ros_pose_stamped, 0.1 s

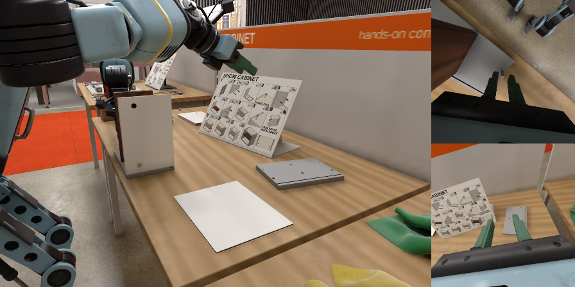R 592 -388 1084, 86 7 -50, 8 -100 0, 40. L 342 2 829, 0 0 -100, -42 91 0, 22. Base. Camera 179 -988 1139, 45 83 -33, 88 -48 1
right_pose: {position: {x: 0.5923, y: -0.3883, z: 1.0838}, orientation: {x: -0.866, y: -0.036, z: -0.499, w: 0.021}}
right_gripper: {position: 0.0400}
left_pose: {position: {x: 0.3423, y: 0.0023, z: 0.8293}, orientation: {x: 0.214, y: -0.977, z: 0.000, w: 0.001}}
left_gripper: {position: 0.0217}
base: {forward: 0.0000, left: 0.0000, turn_left: 0.000}

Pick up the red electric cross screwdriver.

right_pose: {position: {x: 0.5923, y: -0.3883, z: 1.0832}, orientation: {x: -0.866, y: -0.036, z: -0.499, w: 0.021}}
left_pose: {position: {x: 0.3419, y: 0.0016, z: 0.8420}, orientation: {x: 0.214, y: -0.977, z: 0.000, w: 0.002}}
